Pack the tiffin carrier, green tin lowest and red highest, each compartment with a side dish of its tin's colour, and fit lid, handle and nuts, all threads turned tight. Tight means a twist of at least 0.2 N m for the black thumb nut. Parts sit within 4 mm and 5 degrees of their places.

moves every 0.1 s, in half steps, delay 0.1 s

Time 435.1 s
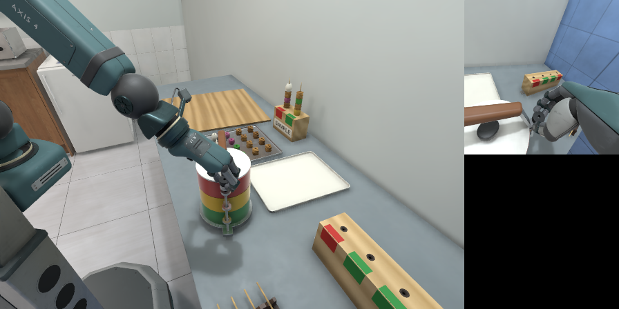C535 R493584348521594528579500439015t510532623i525562625m505563624e391479364

Rt499497500i501503500m499505500
R500500500t501495500i500505500m499507500
Rt504495501i498505500m501503501
Rt505496501
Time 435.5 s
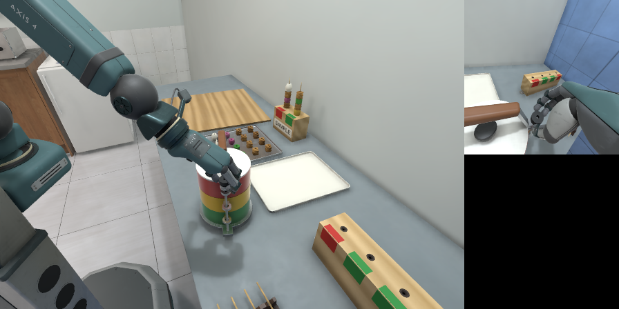C535 R493584348522594528579500438025t510527623i526567625m505569625e391479364

hold
hold
hold
Rm500501500
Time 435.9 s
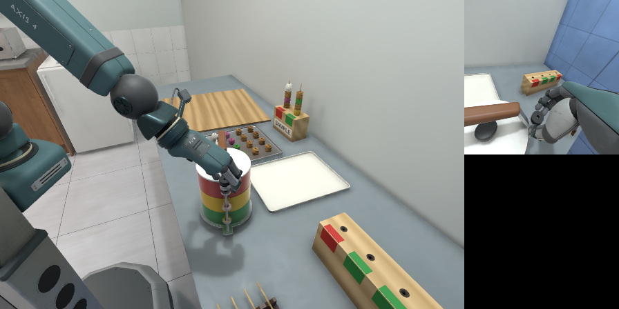C535 R493584348522594528579500438029t514525624i524569625m506569625e391479364

hold
hold
Ri499500500
hold
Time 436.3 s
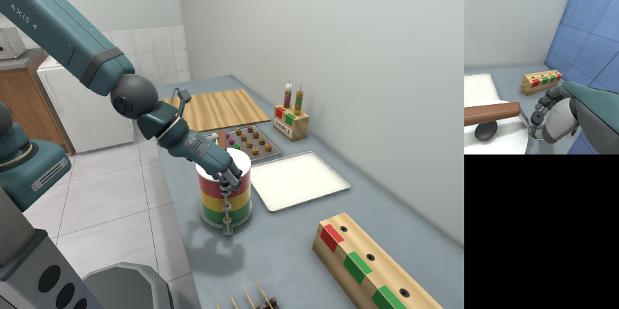C535 R493584348522594528579500438029t514525624i524569625m506569626e391479364

hold
hold
hold
hold
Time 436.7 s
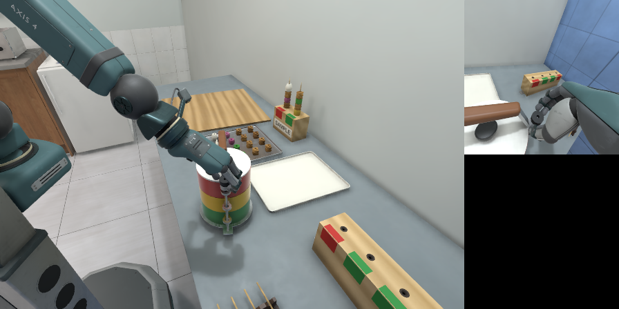C535 R493584348522594528579500438030t514524624i523569625m506569626e391479364

hold
hold
hold
hold
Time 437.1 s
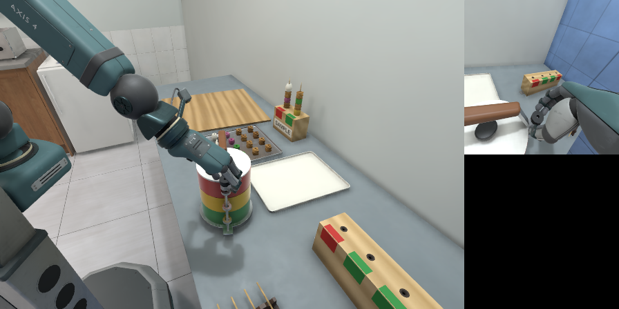C535 R493584348522594528579500438030t514524624i523569625m506569626e391479364

hold
hold
hold
hold
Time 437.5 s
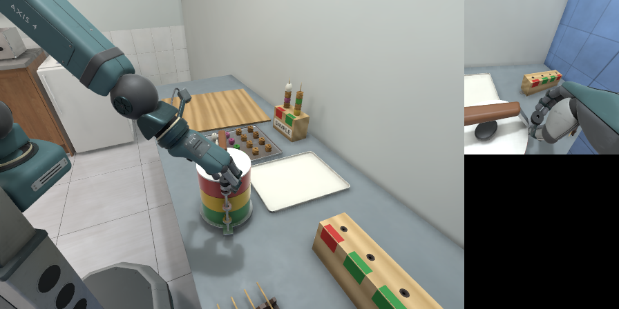C535 R493584348522594528579500438030t514524624i523569625m506569626e391479364

R501498503486482510500
R505498504470460517500
R506498507458440521500
R505500508450430520500
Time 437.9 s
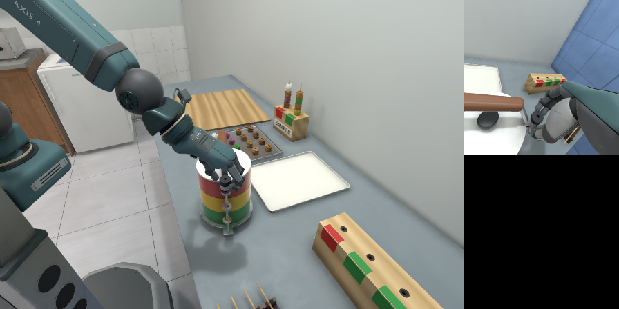C535 R493584348510598517589499454030t514524624i523569625m506570626e392479364

R503500510446424514500
R500500511446426507500
R496500511451434501500
R496502509459446495500t501505500i500495500m500494500
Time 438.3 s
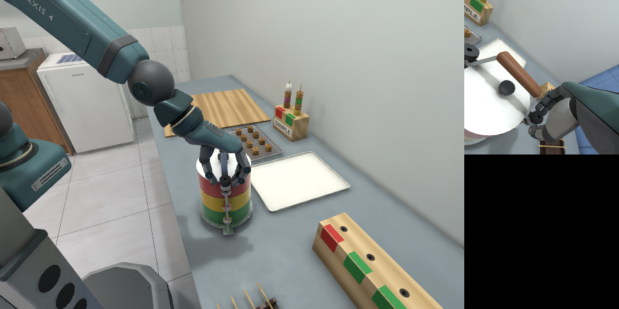C535 R493584348501598482600500506030t515524624i523569625m506570626e394480365

R498502506474468496500t501502500i500498500m500498499
Rt501512498i500495499m500494498
Rt502521493i499490497m500490496
Rt503528489i498486496m500486495
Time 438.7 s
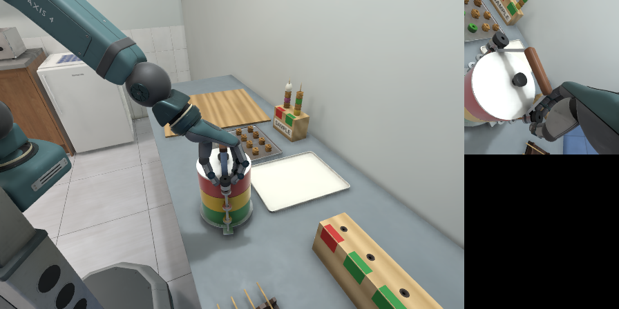C535 R493584349508594467597500526019t515531623i524566625m506565624e393480366

Ri498486496
Rt503526489i498485495m499486494
R499500502500500500500i498485495
R499500502502502501500
R500498500508510501500i498485495
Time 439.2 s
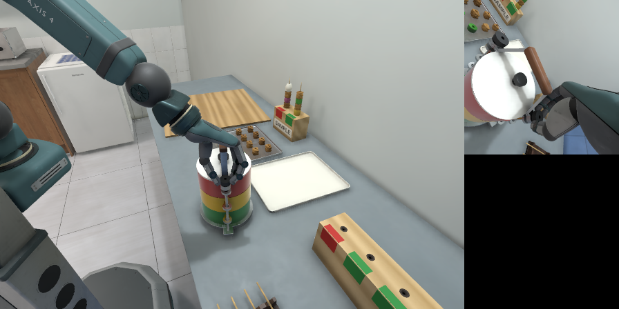C535 R493584349508594468597500525016t515533623i523565625m506563624e393480366

R501498498518522504500
R501498496524532505500
R502498494529536502500
R500498494528540500500
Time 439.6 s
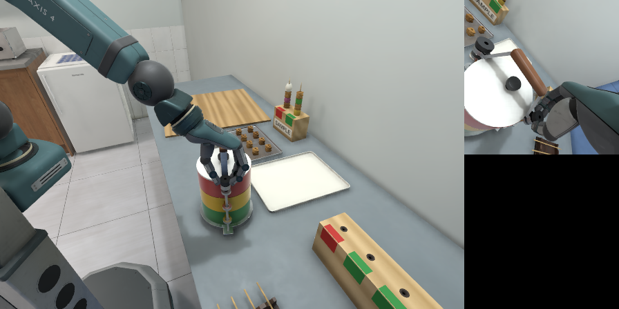C535 R493584349502598480600500509016t513533623i524564625m506563624e393480366

R500498494528540500500t507527489m500487495
R500498494529540498500
R498498493527540495500
R498498493526540493500t510527489
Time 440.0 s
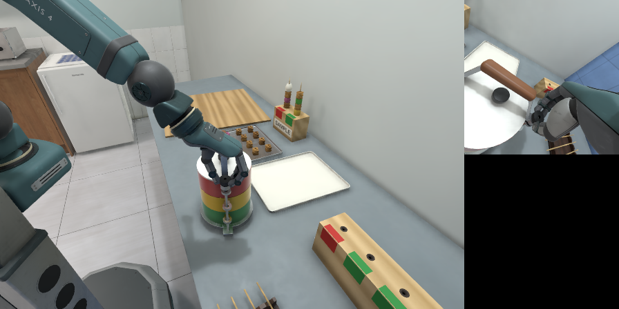C535 R493584349500600500598500480015t511532623i524563625m507563624e394480365

R497500492527540491500
R497500492525538490500
R497500492523534490500t513527489i498488496m499486494
R498500495521532489500
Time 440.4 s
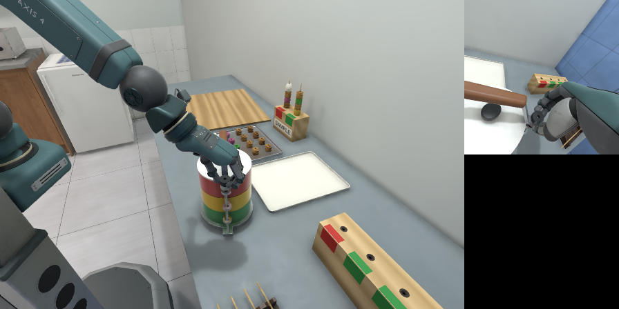C535 R493584348509598517589500455015t511532623i524563625m507563624e393480364

R498502495520530486500
R497502497517524489500
R498500499512518492500
R500500500508510495500
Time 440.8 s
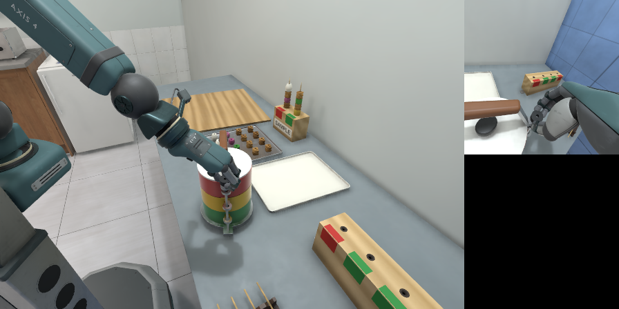C535 R493584348521594527579500439016t513532623i524563625m507562624e391479364

R500500500t508522492i498489496m499491497
Rt503507498i499496499m499497499
Rt501499500i500501500m500501500
R501500498500500500500t501497500i500503500m500503500
Rt501496500i500505500m501504500
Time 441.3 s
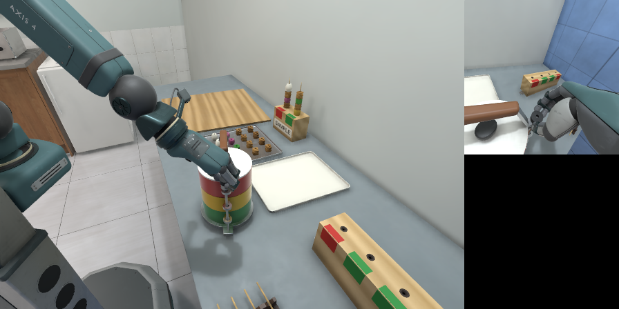C535 R493584348523593529577500437018t513531623i524564625m507563624e391479364

hold
Ri500502500m500501500
Rt501498500
Rt501498501m499501501
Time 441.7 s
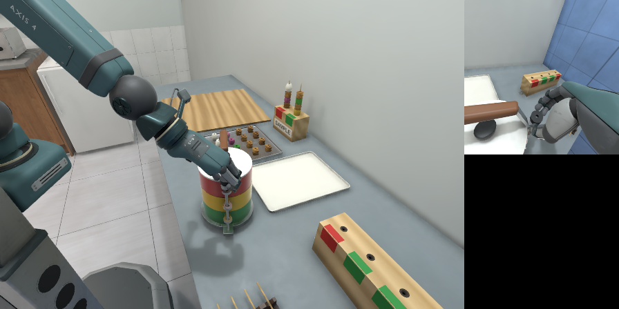C535 R493584348523593529577500437026t514526623i525569625m507567624e391479364

Rt501498501i499500500
Rm500502501
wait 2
R501498503486480510500t501500500
R504498506470458518500
R507498509457440522500
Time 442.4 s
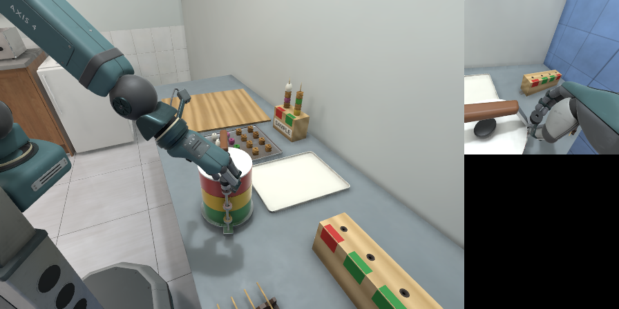C535 R493584348520594526580500440029t515525624i524569625m507569625e391479364

R507500511452430520500
R503500510448424514500
R500500511446424507500
R498500512451432501500
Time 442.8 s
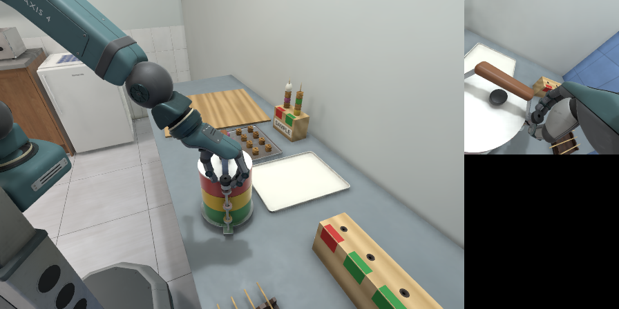C535 R493584349500600497599499485029t515525624i524569625m507569625e394480365

R498500510458446497500t500506500i500495500m500494500
R498500506475468497500t500503500i500499500m499499500
Rt501513497i499494499m499494498
Rt500504500i501500500m499500500
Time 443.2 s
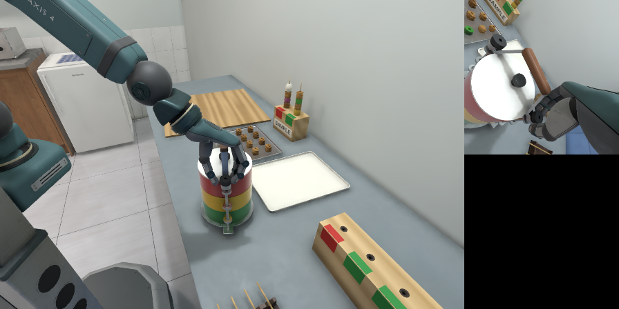C535 R493584349507595469597500523023t515528624i524566625m507566625e393480366

Rt500499500
Rt501510497i499495498m500495498
Rt502522492i498488497m500489496
Rt503529488i498485495m500486494
hold
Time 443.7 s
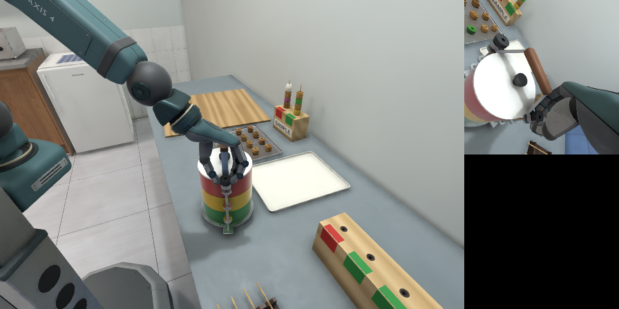C535 R493584349507595469597500524017t516532623i524565625m506565625e393480366

Rt503528488i498486495m499486494
R500500500500502500500
R501500498508510501500
R501498496516520502500t501521493i498489497m500489496
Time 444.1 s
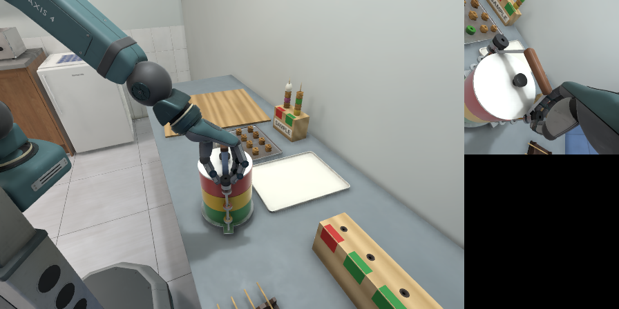C535 R493584349507595470597500523016t516533623i524564625m505565624e393480366

R502498494523530502500t500518494i498491498
R502498494526536504500t501520493i498490497
R501498492529538502500t502523491i498489497m500487495
R501500492528540500500t504527489i498489496m500486494
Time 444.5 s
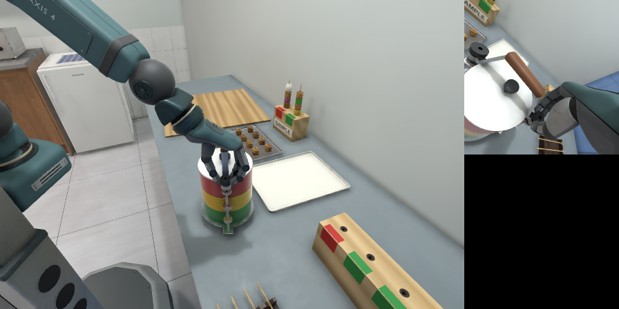C535 R493584349500599486600500501016t514532624i524562625m506565625e394480365

R499500491527540495500t505528488i498489496m500485494
R497500490526540495500t507528488
R497500492526538493500
R497500492526538493500
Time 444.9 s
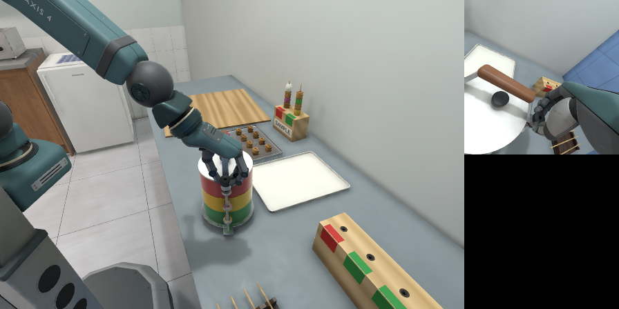C535 R493584349502600505596500474015t511533623i524561624m507566625e394480365

R495500492525538490500
R495502492523536490500t511528488m498482493
R495502492523532490500
R495502492521530489500
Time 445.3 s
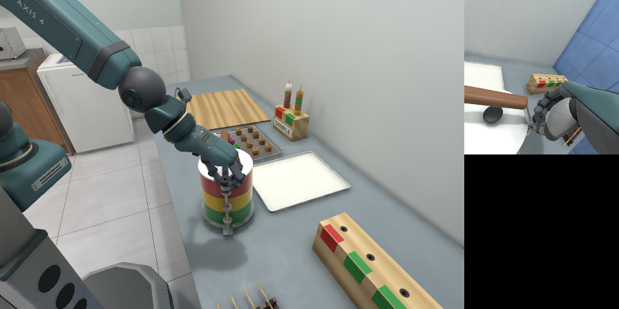C535 R493584349512597521587500450014t509534623i524561624m507566625e392480364

R496502494517524489500t514527488
R496502494512518492500
R496502494508510495500t516526489
Rt513520493i498492497m499486495
